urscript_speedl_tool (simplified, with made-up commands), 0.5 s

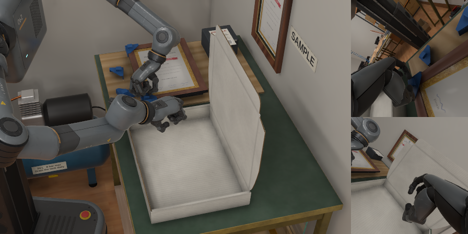R -4 1045 1150, 32 92 22, 75 -38 54, 14, tips 18 25 107, 26 67 109, 6 44 74, -13 41 67. L -100 1183 1433, 16 96 -23, 91 -6 42, 6, tips 17 -30 108, 25 -60 109, 6 -45 64, -14 -43 56. Camera 2077, 0 67 75, 100 0 0

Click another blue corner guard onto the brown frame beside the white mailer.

right: speedl(in_tool([0.000, 0.000, 0.000, 0.00, 0.00, 0.00]), a=5)
right: rq_move(215)
right: set_thumb([0.000, 0.000, 0.000])
right: set_index([0.000, 0.000, 0.000])
right: set_middle([0.000, 0.000, 0.000])
right: set_ring([0.000, 0.000, 0.000])
left: speedl(in_tool([0.012, -0.001, 0.037, 0.00, 0.00, 0.00]), a=5)
left: rq_move(255)
left: set_thumb([0.000, 0.000, 0.000])
left: set_index([0.000, 0.000, 0.000])
left: set_middle([0.000, 0.000, 0.000])
left: set_ring([0.000, 0.000, 0.000])
